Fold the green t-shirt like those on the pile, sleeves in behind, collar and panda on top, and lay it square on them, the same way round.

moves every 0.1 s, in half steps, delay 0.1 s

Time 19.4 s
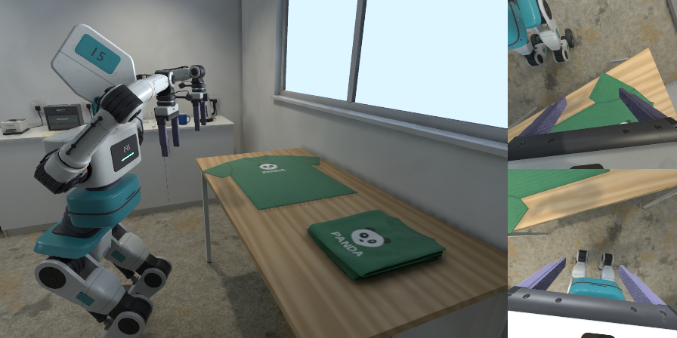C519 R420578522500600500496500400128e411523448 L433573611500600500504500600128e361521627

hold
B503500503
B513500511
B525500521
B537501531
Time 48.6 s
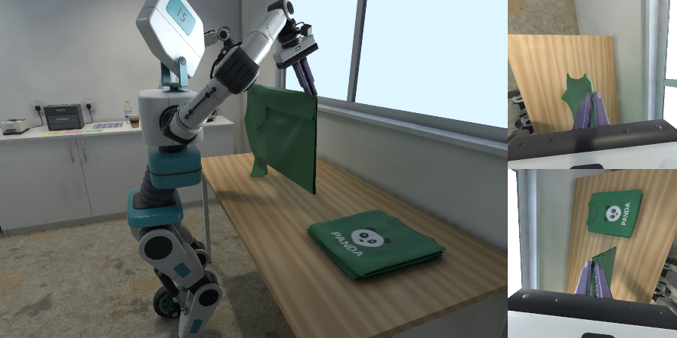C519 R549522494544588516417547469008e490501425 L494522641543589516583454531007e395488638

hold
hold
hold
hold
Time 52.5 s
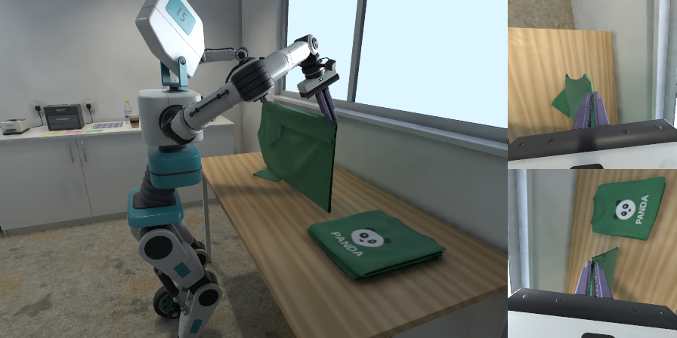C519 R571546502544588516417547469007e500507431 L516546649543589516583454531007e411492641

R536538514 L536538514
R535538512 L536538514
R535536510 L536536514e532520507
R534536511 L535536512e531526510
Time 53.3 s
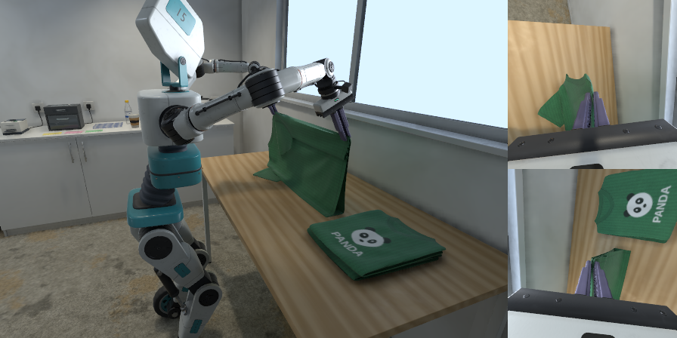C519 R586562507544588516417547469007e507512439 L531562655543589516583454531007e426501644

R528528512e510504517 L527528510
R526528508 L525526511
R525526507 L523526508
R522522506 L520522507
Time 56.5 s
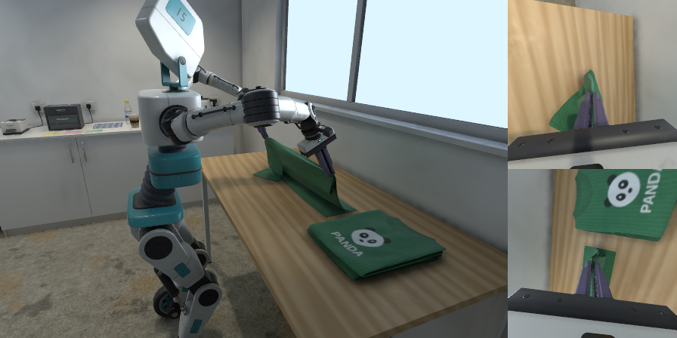C519 R572596502545588516418548469007e505523428 L517596649544588516583453531005e419508650

R468530488 L466530489
R471528489 L469528490
R473526490 L472526491
R476524491 L476524491
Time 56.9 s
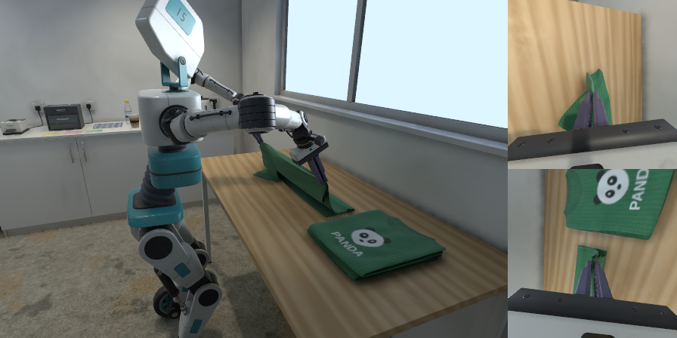C519 R565602500545588517418548469007e503526423 L510602647544588516583453531005e415509652

R479522491 L480520493
R481518495 L483516494
R489510497 L489510497
hold
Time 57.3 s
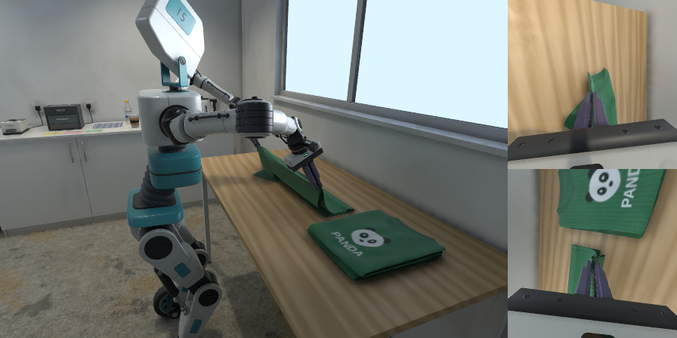C519 R561607498544588517417547469007e501529421 L506606645543589516583454531005e413511653

hold
hold
hold
hold
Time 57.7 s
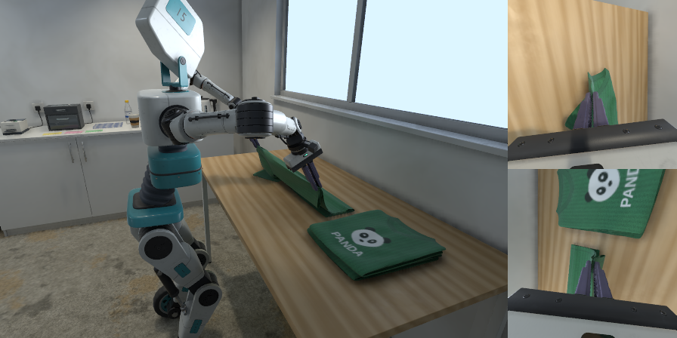C519 R561607498544588516417547469007e501529420 L506607645543589516583454531005e413511653

R502498499
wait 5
R495506499 L493506500
R488514495 L486512496
R482520492 L483518494
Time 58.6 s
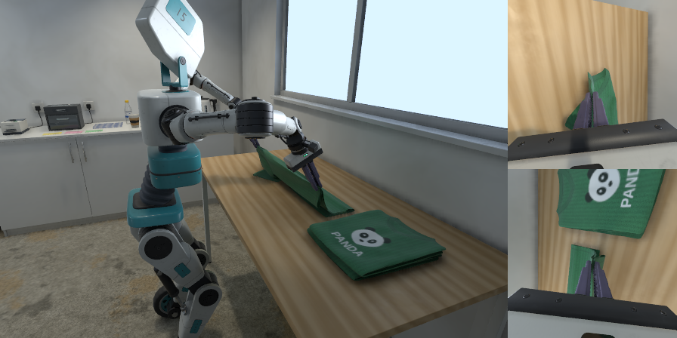C519 R560607498544588516417547469007e501529420 L505607645543589516583454531005e413511653

R479522491 L480522493
R477524492e492520486 L477524492
R474526492e491528484 L473526490
R473528490 L472528491
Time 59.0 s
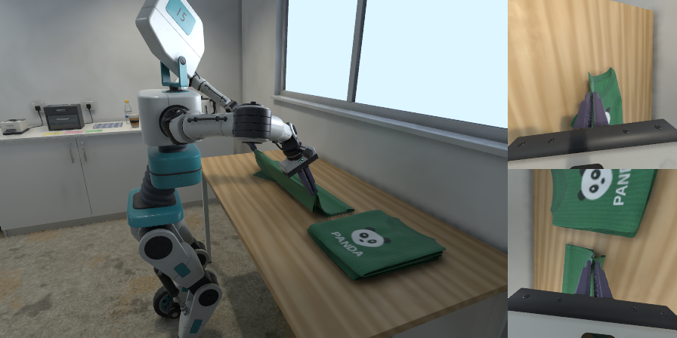C519 R556612496544588517417547469007e500532418 L501612643543589516583454531005e411513654

R473528490 L472528491
R473526490 L474528492
R473526490 L474526492
R476526491 L474524492
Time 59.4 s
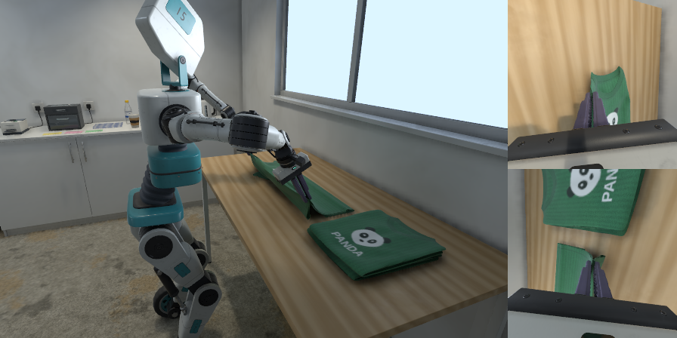C519 R550618494544588516417547469007e497536415 L495618641544589516583453531005e409516656

R479524491 L477522492
R483518494 L483520494
R485514495 L485516495
R492508498
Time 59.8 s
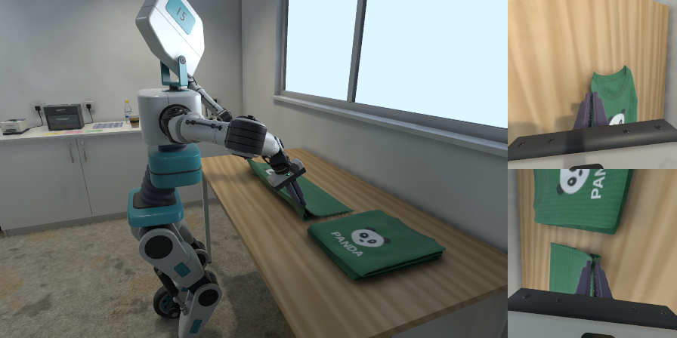C519 R546623492544588516417547469007e496538413 L490623639543589516583454531005e407520657

L497502499
R500500500
hold
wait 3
R496506498 L496504500
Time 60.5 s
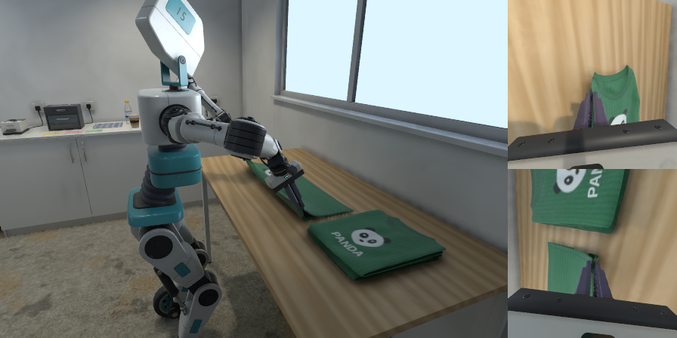C519 R544624492544588516417547469007e495539413 L489624639543589516583454531005e406521658

R491512496 L492510498
R485516495 L486514496
R485516495 L484518496
R483518494 L483520494
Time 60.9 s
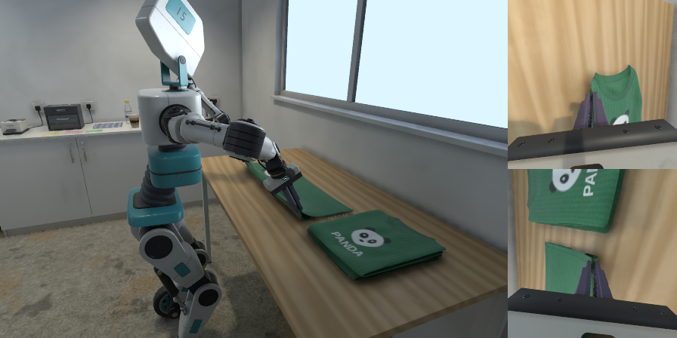C519 R542626491544588516417547469007e495540412 L487626638544589516583454531005e405522658

R483520494e492518491 L483520494
R484520493e492518491 L484520496
R484518493e493512492 L485518495
R486516496e495508496 L486514496
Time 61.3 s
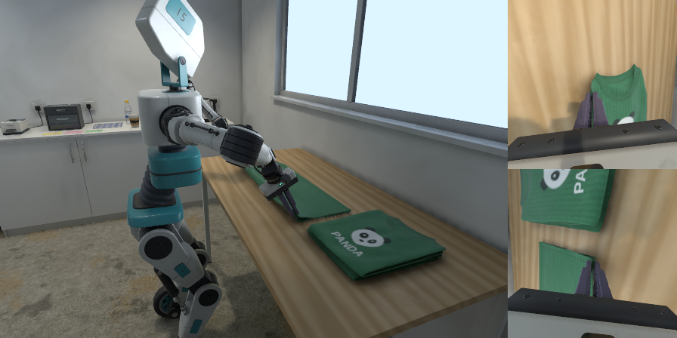C519 R539631490544588516417547469007e493543411 L484631637544589516583454531005e404526659

R489514497 L489512497
L495506499
hold
R499500498
